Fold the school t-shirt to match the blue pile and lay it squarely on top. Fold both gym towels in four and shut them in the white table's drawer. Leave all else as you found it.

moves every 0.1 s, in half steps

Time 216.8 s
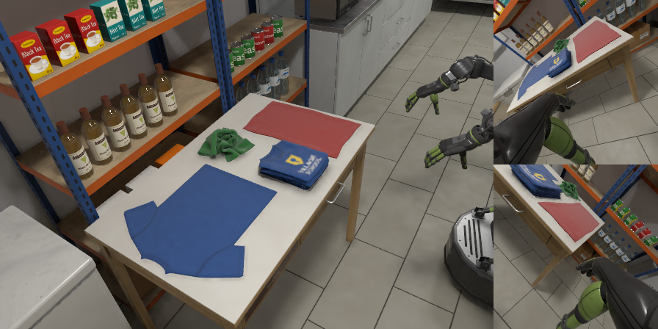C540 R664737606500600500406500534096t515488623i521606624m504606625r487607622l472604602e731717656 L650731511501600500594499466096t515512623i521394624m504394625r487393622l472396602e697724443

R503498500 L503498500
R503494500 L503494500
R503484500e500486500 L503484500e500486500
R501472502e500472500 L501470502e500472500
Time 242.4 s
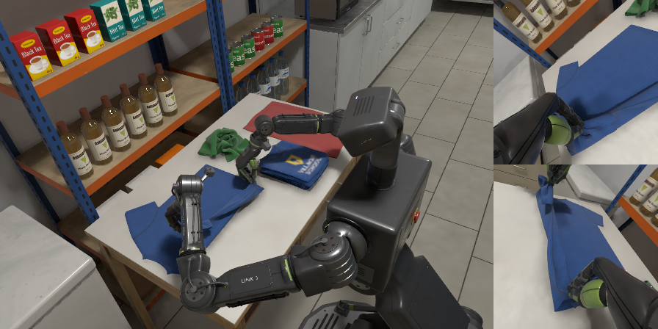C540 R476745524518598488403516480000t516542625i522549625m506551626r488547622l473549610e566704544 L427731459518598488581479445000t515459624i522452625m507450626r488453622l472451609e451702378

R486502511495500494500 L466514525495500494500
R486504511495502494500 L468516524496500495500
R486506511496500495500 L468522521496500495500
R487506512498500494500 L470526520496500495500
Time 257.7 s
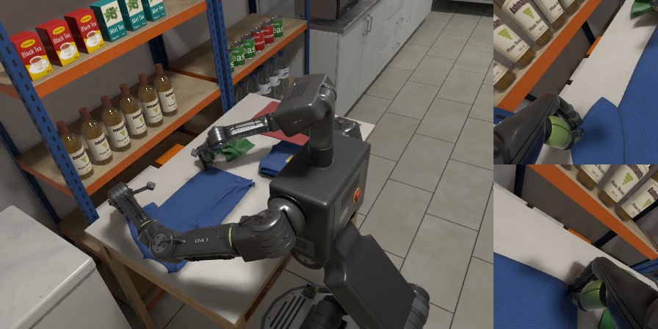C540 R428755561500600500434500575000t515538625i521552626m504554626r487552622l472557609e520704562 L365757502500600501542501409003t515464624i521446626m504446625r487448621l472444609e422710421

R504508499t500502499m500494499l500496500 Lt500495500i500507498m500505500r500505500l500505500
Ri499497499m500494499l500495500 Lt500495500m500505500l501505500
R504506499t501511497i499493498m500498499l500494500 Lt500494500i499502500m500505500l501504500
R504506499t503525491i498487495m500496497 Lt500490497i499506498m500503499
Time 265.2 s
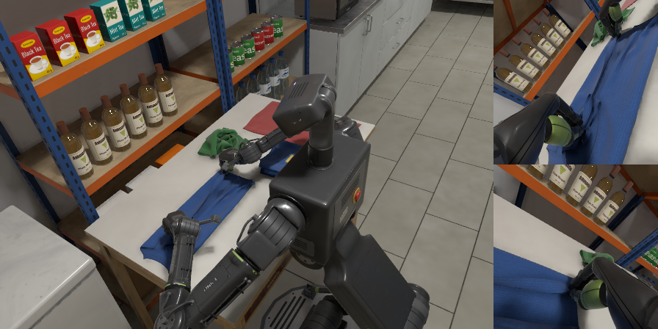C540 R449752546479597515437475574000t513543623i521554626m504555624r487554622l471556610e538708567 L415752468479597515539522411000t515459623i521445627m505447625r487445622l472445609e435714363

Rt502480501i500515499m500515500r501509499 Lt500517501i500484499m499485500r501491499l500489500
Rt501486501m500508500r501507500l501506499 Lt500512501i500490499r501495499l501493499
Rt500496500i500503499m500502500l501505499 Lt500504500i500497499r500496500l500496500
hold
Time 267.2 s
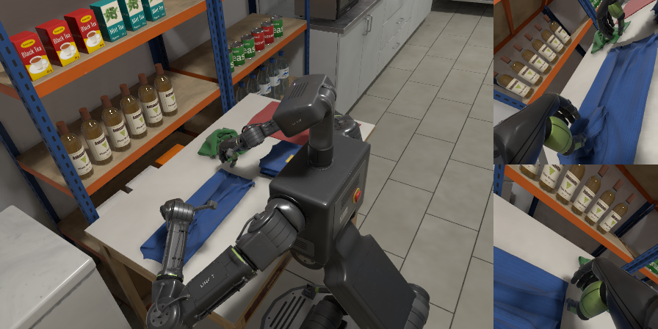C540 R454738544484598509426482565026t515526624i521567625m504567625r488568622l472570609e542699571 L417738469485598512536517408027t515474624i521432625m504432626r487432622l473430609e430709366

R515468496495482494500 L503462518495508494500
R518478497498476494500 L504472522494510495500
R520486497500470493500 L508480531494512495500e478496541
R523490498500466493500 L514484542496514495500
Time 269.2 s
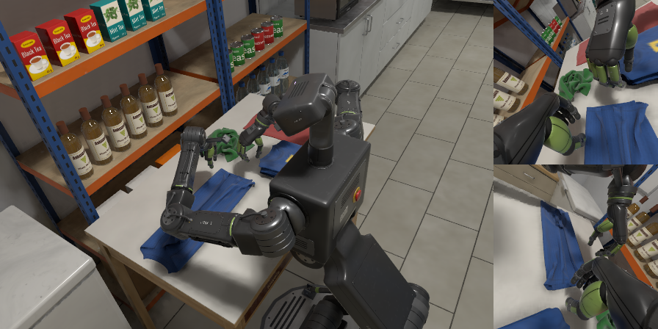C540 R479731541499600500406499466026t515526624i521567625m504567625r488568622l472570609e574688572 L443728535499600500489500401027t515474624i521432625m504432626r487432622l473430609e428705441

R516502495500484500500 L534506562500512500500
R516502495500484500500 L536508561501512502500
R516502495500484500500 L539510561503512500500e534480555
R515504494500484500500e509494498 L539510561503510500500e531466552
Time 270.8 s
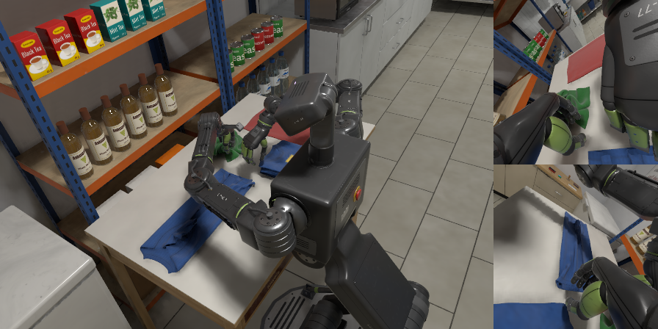C540 R482733538499600499419499442026t515526624i521567625m504567625r488568622l472570609e573687573 L455733560499600500476500403027t515474624i521432625m504432626r487432622l473430609e443693461

B500500541
B500500529
hold
hold
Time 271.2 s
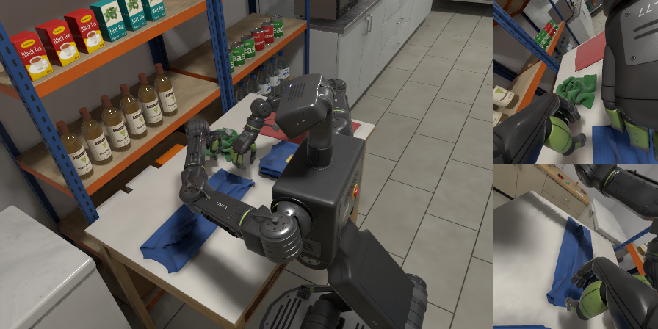C540 R473733533500600499424499435026t515526624i521567625m504567625r488568622l472570609e562687575 L444734552500600500484500401027t515474624i521432625m504432626r487432622l473430609e442693453

hold
hold
hold
R500506497 L500506497
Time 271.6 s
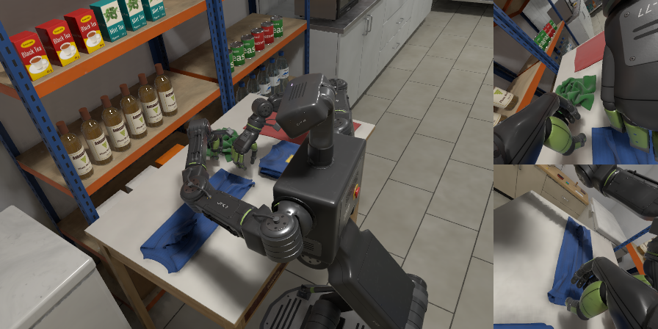C540 R474733533499600499424499435026t515526624i521567625m504567625r488568622l472570609e562687575 L445733552500600500484500401027t515474624i521432625m504432626r487432622l473430609e442693454

R500514497 L503516498e501500502
R502524499 L505524496e499498498
R502528499 L502528496e498496501
R500532497 L503534498e501500502
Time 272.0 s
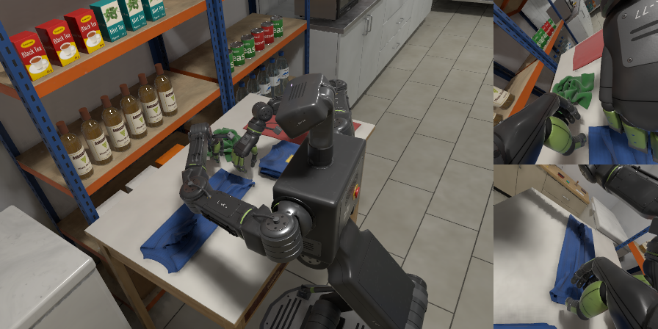C540 R474738533499600499424499435026t515526624i521567625m504567625r488568622l472570609e562689575 L445739552500600500484500401027t515474624i521432625m504432626r487432622l473430609e441693453

R500538497502500499500 L502538499
R499538498 L503538498
R499536498 L503538498
R500534497 L502536496
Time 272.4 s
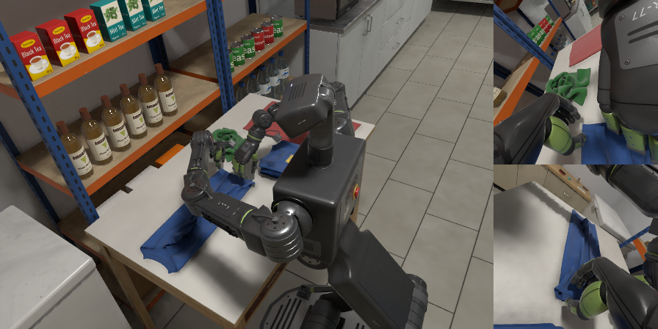C540 R474747533500600500424500435026t515526624i521567625m504567625r488568622l472570609e561691575 L446747553500600500484500401027t515474624i521432625m504432626r487432622l473430609e442697453

R502532499 L502532496
R502524499 L502526496
R500518497 L503518498
R500508497 L503508498
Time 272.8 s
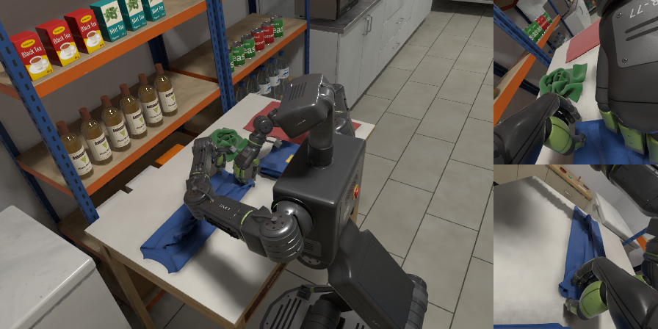C540 R474753534500600500424500435026t515526624i521567625m504567625r488568622l472570609e561693575 L446754552500600500484500401027t515474624i521432625m504432626r487432622l473430609e443700453

hold
L500498497
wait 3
R500498497 L502496496
R499498496 L501496494
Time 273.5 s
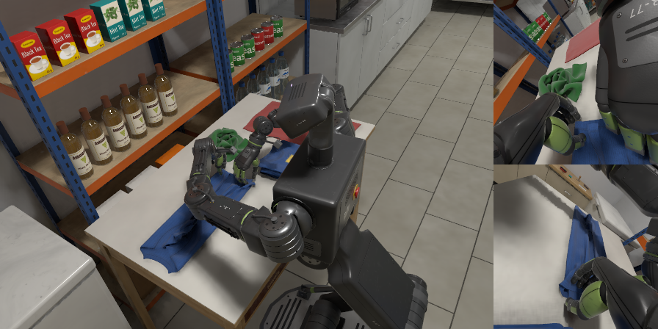C540 R474753534500600500424500435026t515526624i521567625m504567625r488568622l472570609e561693575 L446754552500600500484500401027t515474624i521432625m504432626r487432622l473430609e443700453

hold
hold
hold
R500500497 L502498496
R500502497 L502502496
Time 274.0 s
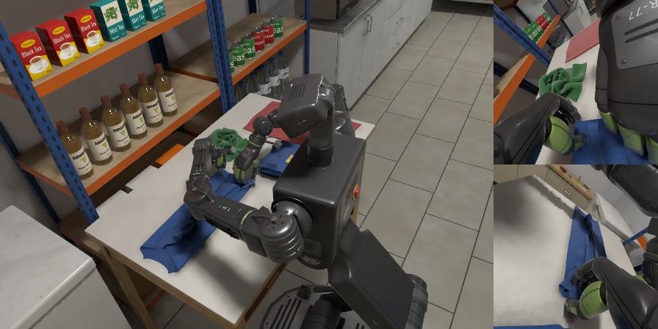C540 R474753533500600500424500435026t515526624i521567625m504567625r488568622l472570609e561693575 L446754552500600500484500401027t515474624i521432625m504432626r487432622l473430609e443700453

R502504496 L500504497
R502506499 L500504497
R502506499 L502504499
R500504497 L502504499
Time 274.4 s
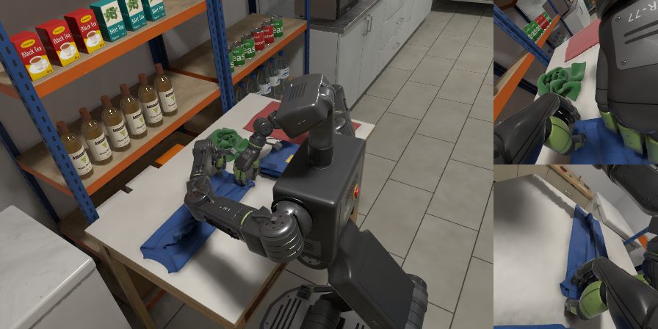C540 R474755533500600500424500435026t515526624i521567625m504567625r488568622l472570609e561694575 L446755552500600500484500401027t515474624i521432625m504432626r487432622l473430609e444701453

R500504497 L500504497
R500504497 L500504497
R502506499 L500504497
R502504499502500499500i500501501 L502504496
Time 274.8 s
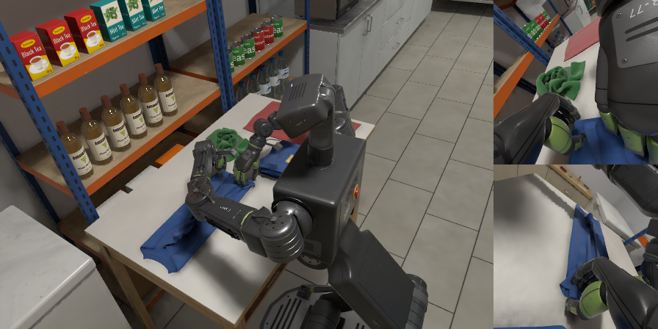C540 R473756533499600499424499435025t515526624i521566625m504567625r488568622l472570609e560694575 L446757552500600500484500401027t515474624i521432625m504432626r487432622l473430609e444702453

L500504497
R502504499 L500504497t501500500
hold
hold
Rt500505500i500496500m500496500r500494500l500495500 Lt501496500i500504500m500506499r500506500l500505500
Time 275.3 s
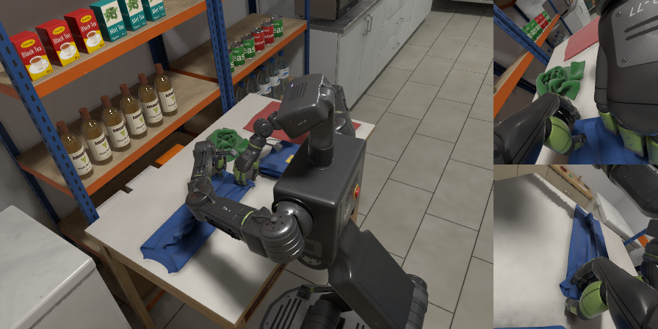C540 R473755533499600500424499435025t515526624i521566625m504567625r488568622l472570609e560694575 L446757552500600500484500401026t515474624i521432625m504432626r487432622l473430609e444702453

R500504497 L501504494
R498504497i500495500m500496500r500494500l500495500 L500504493t500496500i500504500r500506500l500505500
R498506497t500504500i500495500m500496500r500494500l500495500 L498504491t500496500i500504500m500505500r500506500l500505500
R498506497t500504500i500495500m500496501r500494500l500495500 L500504490t500496500i500504500r500506500l500505500
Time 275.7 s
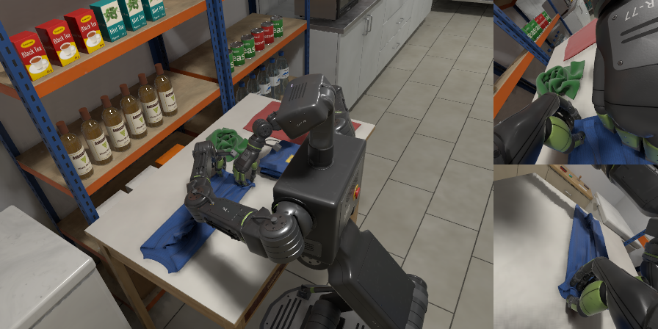C540 R472756532499600500424499435014t515532624i521560625m504561625r488560622l472563609e559694575 L446757551500600500484500401016t515470624i521438625m504440625r487441622l472437609e443702453

R498504497t500504500i500495500m500496501r500494500l500495500 L500504490i500504500m500504500r500506500l500505500
R498504497t500504500i500495500m500496501r500494500l500495500 L500506490t500497500i500504500m500505500r500506500l500505500
R499506496t500504500i500495500m500495500r500494500l500495500 L498506491t500497500i500504500m500505500r500506500l500505500
R499506496t500505500i500495500m500495500r500494499l500495500 L498504491t500497500i500505500m500505500r500506499l500505500
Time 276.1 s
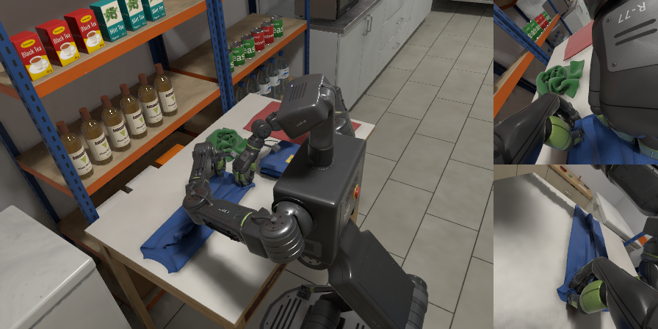C540 R472755532499600500424499435004t515536624i521555626m504555625r488552622l472557609e558695575 L446757550500600500484500401006t515465624i521442625m504445625r487448622l472443609e442702451

R500506497t500505500i500495500m500495500r500494499l500495500 L500506493t500497501i500505500m500505500r500506499l500505500
Rt500505500i500495500m500495500l500495500 Lt500497501i500505500m500505500l500505500
R503504500t500507499i500494499m500495500r500497500l501495500 Lt500496501i500506500m500506500l500505500
Rt500508499m500495500l501496500 Lt501494500i500507499m501506499l501504500
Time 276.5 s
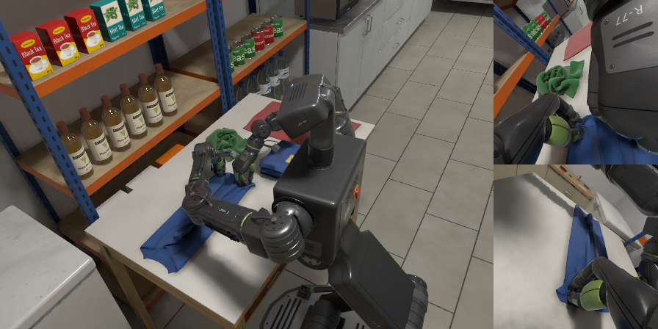C540 R471755531499600500424500435000t515536626i521551626m504551626r487547622l472551609e558695575 L446757550500600501484500401001t514463625i521446627m503449627r487453621l472449609e442702451

R503506500t500510497i499495498m500498499 L499506496t501498499i500508498
Rt502525491i498488495m501494497 Lt502483494i499511496m501507496
Rt504537483i498481492m501491495 Lt504470487i498517493m501511494
Rt505541479i498479490m501490494 Lt505460480i497522490m501513493
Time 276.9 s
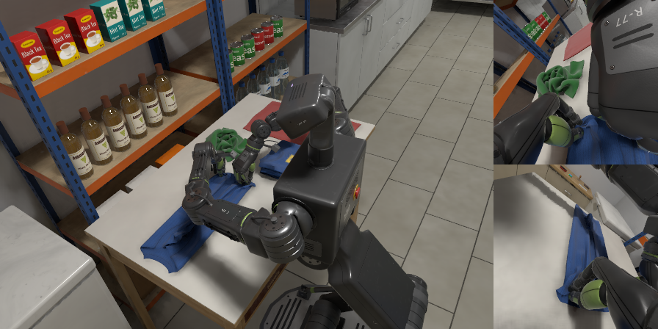C540 R471755531500600500424500435000t513540625i520548625m504551625r487547622l473549609e558695575 L446757550500600500484500401000t514463625i519448626m504449627r487453621l473451609e442702451

Rm501490495
hold
Ri498484492
Rt507536481
R502500496 L500502493m500514492
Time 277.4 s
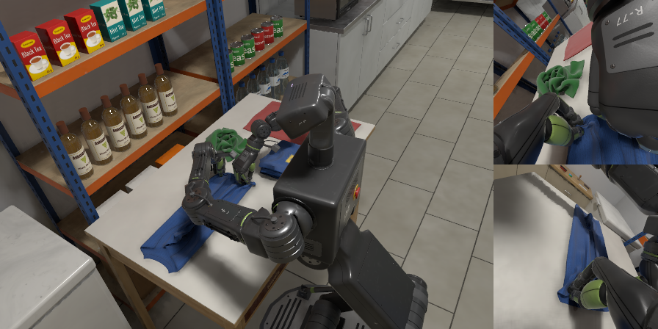C540 R471755532500600500424500435000t512541625i521545624m504552625r487547622l473549609e558695575 L446757550499600501484500401000t515462625i522449626m505449627r487453621l473451609e442702451

R496482488 L494484485
R489460478t507536481 L486460475
R484444472 L486442471502502499500t505461480e471468474
R482440469 L484438469m504512494e470454477
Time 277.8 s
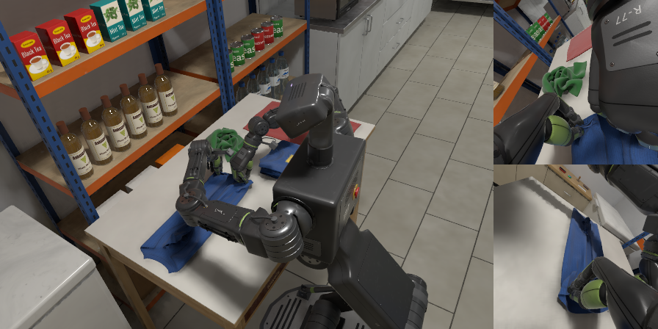C540 R469749528500600500424500435000t512542624i521545624m504552626r487547622l473549609e555694575 L443750546500600500483500401000t515462625i522448626m502451626r487453621l473451609e437699446

R480438467500498500500 L483438468500504500500e474454475
R480440467 L480438467
R479440466 L479438466499506498500
R480440463 L477440462499506498500
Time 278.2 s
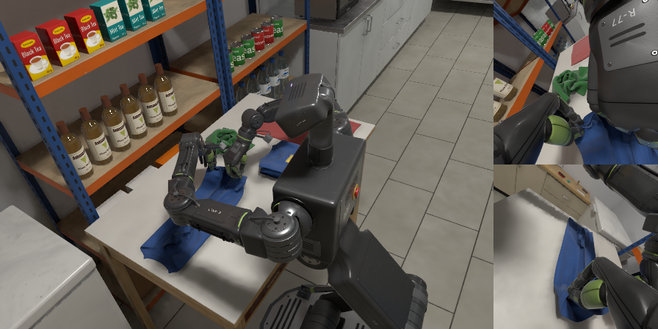C540 R465736522500600500424500434000t512542624i521545624m504552626r487547622l473549609e547691576 L439737539500600500480500402000t516462625i522448626m502451626r487453621l473451609e431691440

R476440461 L477440460500506500500
R477446462 L478444461500506500500
R486466475 L486466475
L496488491500502500500
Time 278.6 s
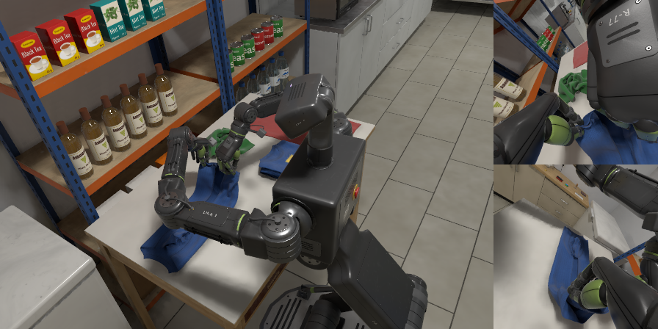C540 R460726515500600500425500434000t512542624i521545624m504552626r487547622l473549609e538689575 L434727532500600500477501403000t516462625i522448626m502451626r487453621l473451609e428687434

R502498499
hold
hold
hold
